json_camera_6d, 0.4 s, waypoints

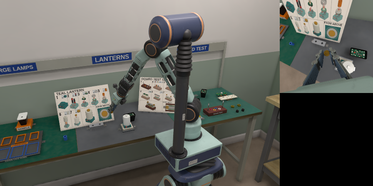R -196 115 1509, -43 60 67, 62 -34 70, 23. Base. Camera 907, -2 -91 -42
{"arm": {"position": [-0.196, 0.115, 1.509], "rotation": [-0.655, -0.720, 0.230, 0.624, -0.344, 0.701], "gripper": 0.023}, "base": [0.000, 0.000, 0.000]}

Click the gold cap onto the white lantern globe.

{"arm": {"position": [-0.104, 0.108, 1.519], "rotation": [-0.599, -0.745, 0.293, 0.703, -0.313, 0.639], "gripper": 0.001}, "base": [0.000, 0.000, 0.000]}
